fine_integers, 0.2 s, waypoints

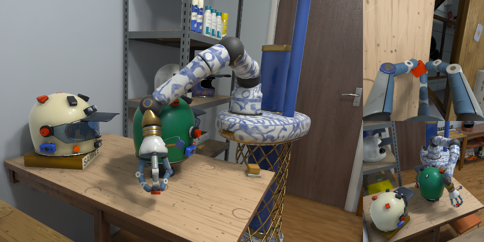R 661 118 79, 21 43 -88, 98 -9 19, 22, tips 0 -22 145, 12 6 142, -18 11 145. Base. Camera 1075 670 429, -66 -72 -21, -74 67 5
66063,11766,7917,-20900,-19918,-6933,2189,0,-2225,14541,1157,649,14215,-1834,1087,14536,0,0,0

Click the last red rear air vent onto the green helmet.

66294,8019,11756,-23104,-17390,-5892,692,0,-1353,14157,1016,634,14144,-1034,-113,14036,15,3,5
